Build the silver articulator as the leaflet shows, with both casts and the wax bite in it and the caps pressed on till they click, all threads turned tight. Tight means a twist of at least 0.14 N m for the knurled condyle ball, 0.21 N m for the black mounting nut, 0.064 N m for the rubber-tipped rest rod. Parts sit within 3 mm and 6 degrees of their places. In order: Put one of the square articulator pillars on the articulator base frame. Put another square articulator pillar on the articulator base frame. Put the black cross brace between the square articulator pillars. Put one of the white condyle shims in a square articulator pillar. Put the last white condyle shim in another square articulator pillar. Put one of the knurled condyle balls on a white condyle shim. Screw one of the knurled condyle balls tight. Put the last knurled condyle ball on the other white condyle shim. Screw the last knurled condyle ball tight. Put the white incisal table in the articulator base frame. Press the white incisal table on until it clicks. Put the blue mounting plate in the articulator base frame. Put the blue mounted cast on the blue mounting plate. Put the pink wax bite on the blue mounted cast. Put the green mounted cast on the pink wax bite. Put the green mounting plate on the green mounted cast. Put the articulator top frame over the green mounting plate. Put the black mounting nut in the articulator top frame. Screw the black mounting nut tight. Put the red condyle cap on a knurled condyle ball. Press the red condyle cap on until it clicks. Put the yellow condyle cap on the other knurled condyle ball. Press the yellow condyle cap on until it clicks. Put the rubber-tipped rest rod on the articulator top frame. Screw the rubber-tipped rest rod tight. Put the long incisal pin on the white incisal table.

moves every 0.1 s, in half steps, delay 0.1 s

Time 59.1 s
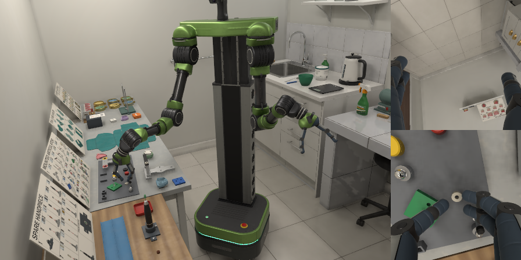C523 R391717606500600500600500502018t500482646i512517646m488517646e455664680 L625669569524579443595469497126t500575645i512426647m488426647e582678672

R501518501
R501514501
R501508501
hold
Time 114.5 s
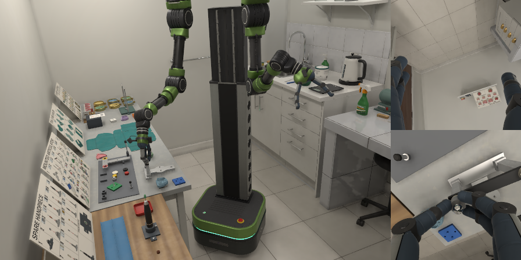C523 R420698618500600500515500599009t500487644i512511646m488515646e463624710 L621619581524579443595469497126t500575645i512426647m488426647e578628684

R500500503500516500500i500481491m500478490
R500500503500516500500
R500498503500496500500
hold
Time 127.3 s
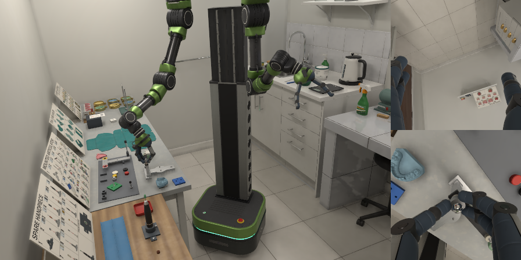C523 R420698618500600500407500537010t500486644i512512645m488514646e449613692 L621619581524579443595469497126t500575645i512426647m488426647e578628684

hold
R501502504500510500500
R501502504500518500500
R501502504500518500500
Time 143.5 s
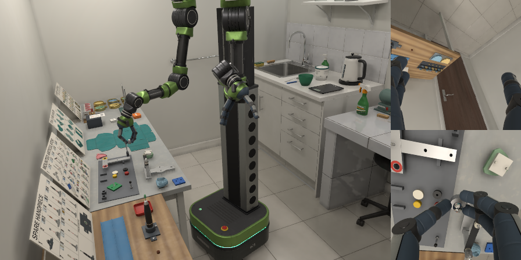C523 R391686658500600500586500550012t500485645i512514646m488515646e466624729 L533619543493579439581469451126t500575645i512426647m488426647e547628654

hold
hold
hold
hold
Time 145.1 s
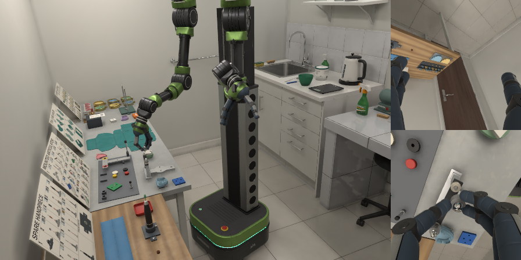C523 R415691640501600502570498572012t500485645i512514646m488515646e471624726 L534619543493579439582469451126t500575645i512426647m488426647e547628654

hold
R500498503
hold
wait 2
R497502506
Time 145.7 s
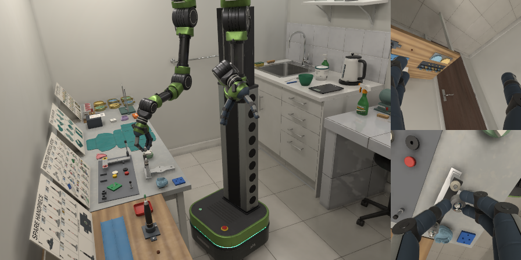C523 R416691640501600501569498572012t500485645i512514646m488515646e471624726 L534619543493579439582469451126t500575645i512426647m488426647e547628654

R494504508
R493508510
R493508510
R493508510
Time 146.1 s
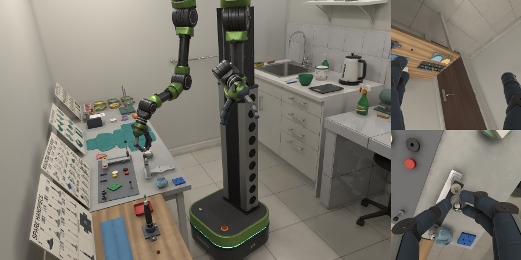C523 R414692641502600501569498572012t500485645i512514646m488515646e471624726 L534619543493579439582469451126t500575645i512426647m488426647e547628654

R491508508
R491508508
R493508507
R497508506
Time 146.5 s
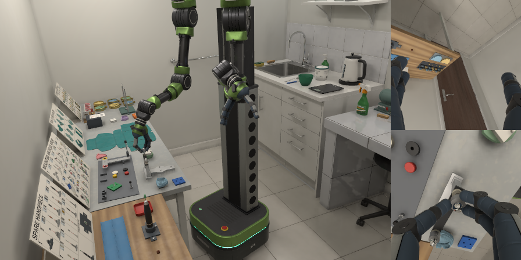C523 R413694642502600501569498572012t500485645i512514646m488515646e470624726 L534619543493579439582469451126t500575645i512426647m488426647e547628654

R498508504
R500510503
R501510501
R501512501
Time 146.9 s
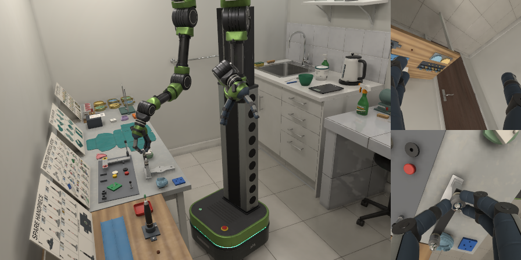C523 R413696642502600502569498572012t500485645i512514646m488515646e470624726 L534619543493579439582469451126t500575645i512426647m488426647e547628654

R501510501
hold
hold
hold
R503502506500538500500t500509497i500491497m500491497
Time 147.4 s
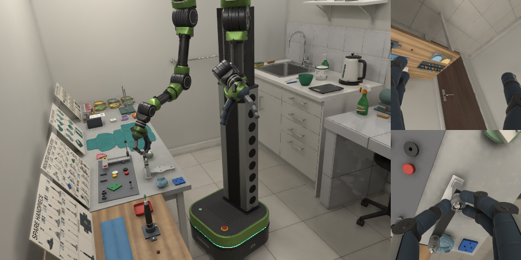C523 R413697642501600501569498572012t500485645i512514646m488515646e470624726 L534619543493579439582469451126t500575645i512426647m488426647e547628654

R502502509500576500500t500510496i500491496m500490496
R504502507500610500500i500491496
R503502506500630500500
R501502504500642500500t500511496
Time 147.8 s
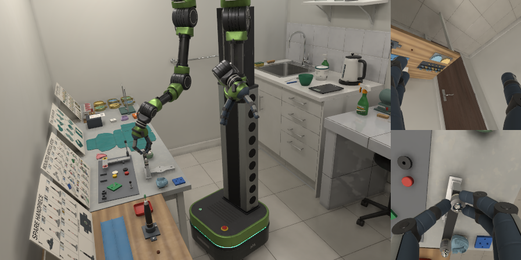C523 R413697643503600501593497537011t500485645i512512645m488515646e470623722 L534619543493579439582469451126t500575645i512426647m488426647e547628654

R500502503501648501500
R500502503501648501500
R500500503503648503500
R501500504501648501500
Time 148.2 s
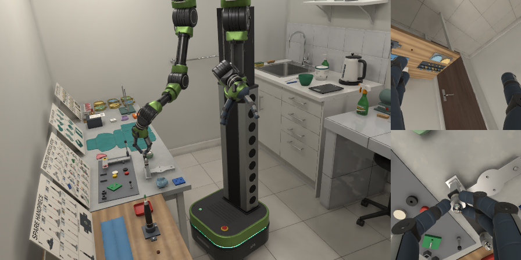C523 R413697643503600497589496455011t500485645i512512645m488515646e465617709 L534619543493579439582469451126t500575645i512426647m488426647e547628654

R503500503503648500500
R501500504503648500500
R501500504503648497500
R501500504503648497500
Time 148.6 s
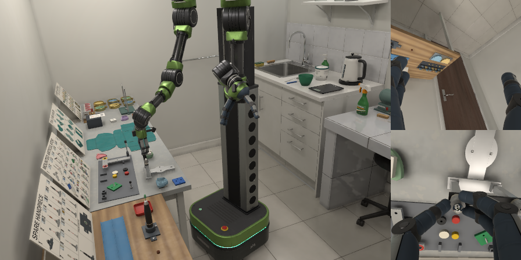C523 R413697643500600496524496403011t500485645i512512645m488515646e456607697 L534619543493579439582469451126t500575645i512426647m488426647e547628654

R503500506503648497500
R503500506501648499500i500493498
R503500506500650497500
R503500506500650497500
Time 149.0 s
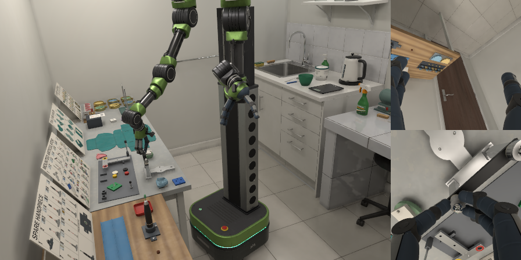C523 R413697642497600498442496418011t500485645i512512645m488515646e448602694 L534619543493579439582470451126t500575645i512426647m488426647e547628654

R501500504499648496500
R501502504497648497500
R501502504497648497500
R503502503497648497500
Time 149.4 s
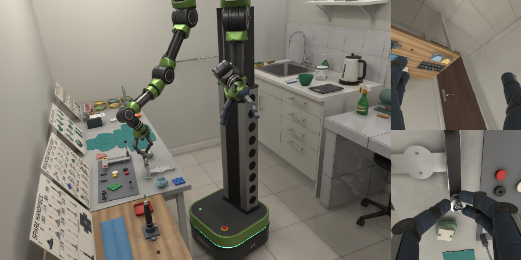C523 R413697642496600500401496491011t500485645i512512646m488515646e449610705 L534619543493579439582470451126t500575645i512426647m488426647e547628654

R503500503497648497500
R501502504499648499500
R501502504499650499500
R501502504497650500500
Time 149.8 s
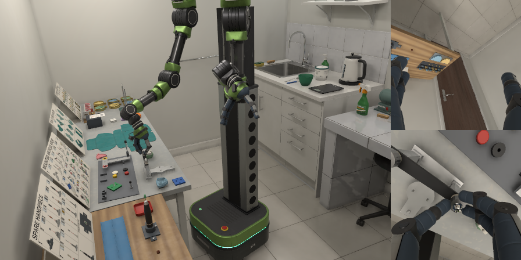C523 R413697642497600503428496569011t500485645i512512646m488515646e458619717 L534619543493579439582470451126t500575645i512426647m488426647e547628654

R503502506497648500500
R503502506496642501500
R501500504496634501500
R501500501494606503500
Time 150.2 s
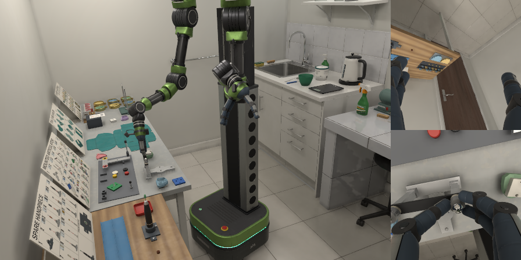C523 R413697643501600504504496600011t500485645i512512646m488515646e467623725 L534619543493579439582470451126t500575645i512426647m488426647e547628654

R500500500496564501500
hold
R501500501499510501500
hold
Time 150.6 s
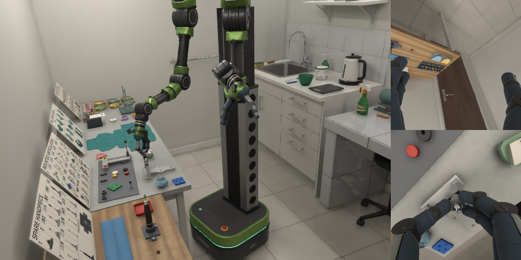C523 R413697642501600502540498592011t500485645i512512646m488515646e469624726 L534619543493579439582469451126t500575645i512426647m488426647e547628654

hold
hold
R500500503503498500500t500509497i500495498m500493497
R500500503504490499500t500503499i500498499m500497499
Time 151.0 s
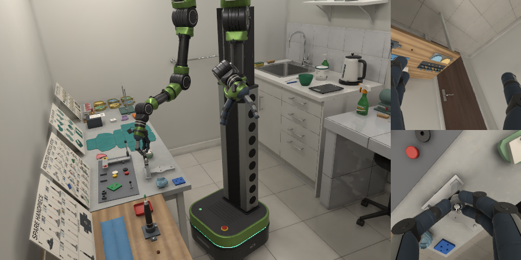C523 R413697642501600502541498591011t500485645i512512646m488515646e469624727 L534619543493579439582469451126t500575645i512426647m488426647e547628654

R501498501507456499500t500499500i500501500m500501500
R503498500507418499500t500498500i500502500m500502500
R503498500507386499500t500497500i500503500m500503500
R503498500506368500500i500503500m500503500
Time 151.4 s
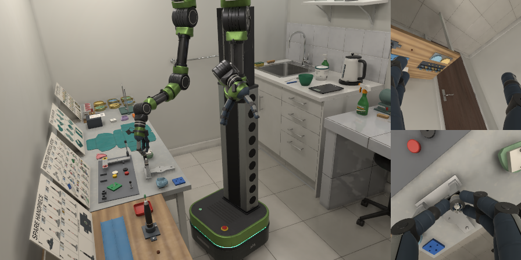C523 R413697643500600507513493599016t500483645i512514646m488517646e466623724 L534619543493579439582469451126t500575645i512426647m488426647e547628654

R503496500506358500500t500498500
R503496500504356502500m500500499
R504496502503354500500m500499500
R506498503501354499500
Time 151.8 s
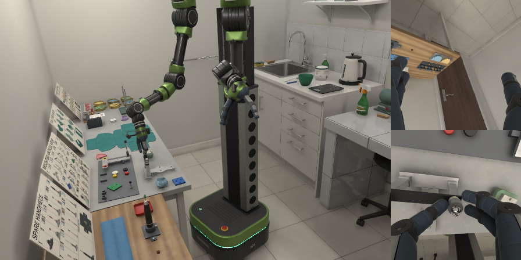C523 R413697643492599508437489577021t500480645i512517646m488519645e459619716 L534619543493579439582469451126t500575645i512426647m488426647e547628654

R504496504501356499500
R503498506501356499500t500501499
R501496504501356499500i500502500
R501496504501356499500m500501500
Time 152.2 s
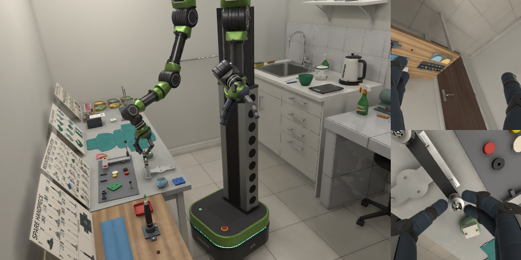C523 R414697643488599500401488503020t500480645i512517646m488518646e453613707 L534619543493579439582469451126t500575645i512426647m488426647e547628654

R501496504501356499500t500499500
R500498506501356499500
R500498506501356499500t500499501m500501501
R500498506503356500500i500501501
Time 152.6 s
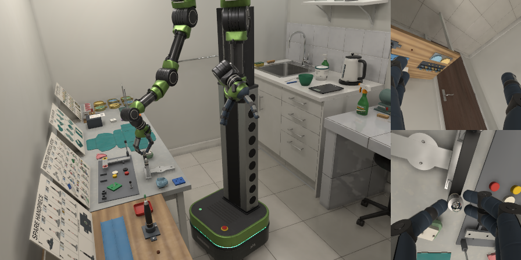C523 R413697643492599491432488428022t500480645i512519646m488519646e453609701 L534619543493579439582469451126t500575645i512426647m488426647e547628654

R498498504501356501500
R498498504501356501500
R497498503501356501500
R499498501501354501500
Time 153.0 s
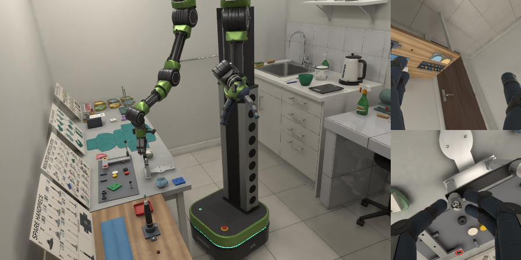C523 R413697643501599489509488401023t500479646i512520647m488520647e457612703 L534619543493579439582469451126t500575645i512426647m488426647e547628654

R499498501501354501500
R499498501501354501500
R499498501500356503500
R499498501500356503500
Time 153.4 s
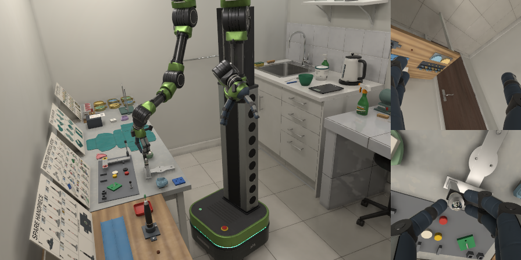C523 R413697643510599494580489442023t500479646i512520647m488520647e463617710 L534619543493579439582469451126t500575645i512426647m488426647e547628654

R499498501499356501500
R500498500499356501500
R500500500497360500500
R501502499496364501500
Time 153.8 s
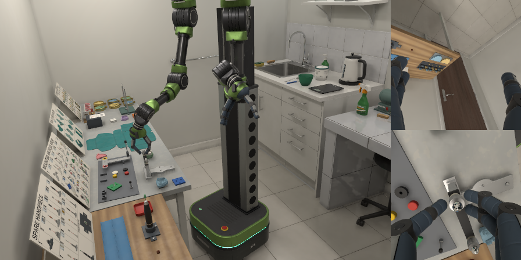C523 R413697643511599504597488522023t500479646i512520647m488520647e467622718 L534619543493579439582469451126t500575645i512426647m488426647e547628654

R499502499496394501500
R499500499497436503500
hold
hold
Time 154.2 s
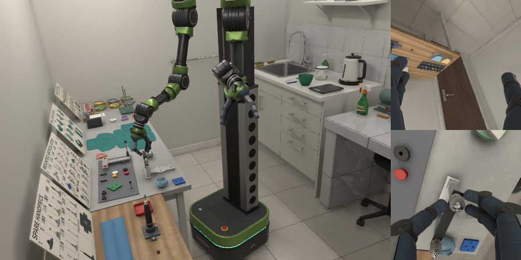C523 R413697642507599508570489570023t500479646i512520647m488520647e467623722 L534619543493579439582469451126t500575645i512426647m488426647e547628654

hold
R500498503
Rt500505500i500494500m500495500
R500498503499502499500
R501498504499514499500t500505500i500494500m500494500
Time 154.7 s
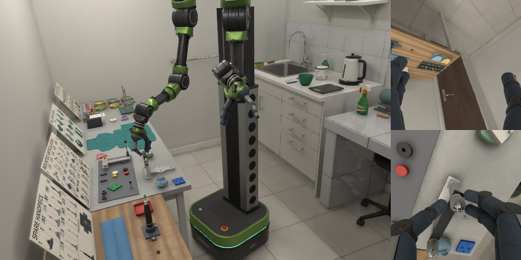C523 R413697642507599508569490571019t500481646i512517647m488518647e467623722 L534619543493579439582469451126t500575645i512426647m488426647e547628654

R501500504499552499500t500506500i500494500m500494500
R503500506499592499500t500503499i500497499m500497499
R501500504500622500500t500508496i500494497m500494497
R500500506500638500500t500512494i500491495m500490495
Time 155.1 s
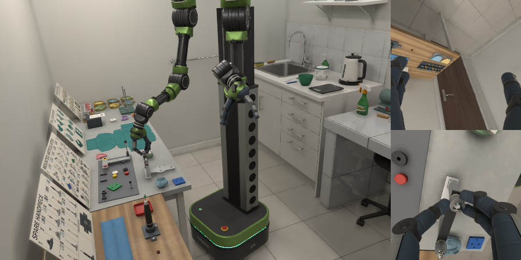C523 R413697643511599504589489545014t500483646i512513647m488515647e467622720 L534619543493579439582469451126t500575645i512426647m488426647e547628654

R498498504501644501500t500513494i500491496
R498496504501646501500m500490496
R500496503501648501500
R501496504501648501500
